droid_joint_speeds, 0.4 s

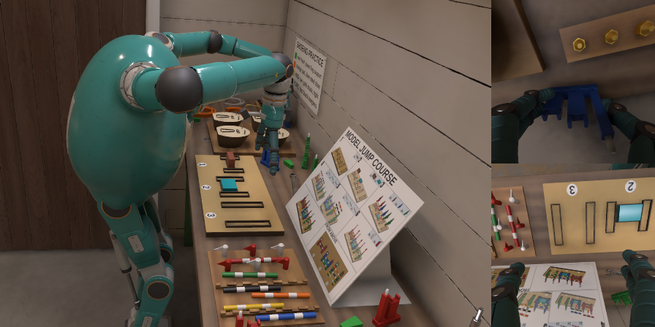R joints 76 104 -54 125 109 -90 -48, 332 -362 202, 0 0 -100, 0 100 0, 126, tips 0 -75 146, 12 74 147, -12 74 147. L joints 78 69 -75 68 -86 66 90, 593 416 48, 22 -4 -98, 27 96 2, 66, tips 0 45 146, 12 -32 146, -12 -44 147. Torso joints 478. Base. Camera 62 -1417 685, 18 89 -42, 98 -16 9

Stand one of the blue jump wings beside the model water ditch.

[0.00, 0.00, 0.00, 0.00, 0.00, 0.00, 0.00, 0.00, 0.000, 0.000, 0.000, 0.000, 0.000, 0.000, 0.000, 0.000, 0.000, 0.27, 0.18, 0.09, 0.33, 0.07, 0.38, -0.04, 0.64, 0.000, -0.007, -0.003, 0.000, 0.009, -0.001, 0.000, 0.013, -0.003, 0.000, 0.000, 0.000, 0.000]
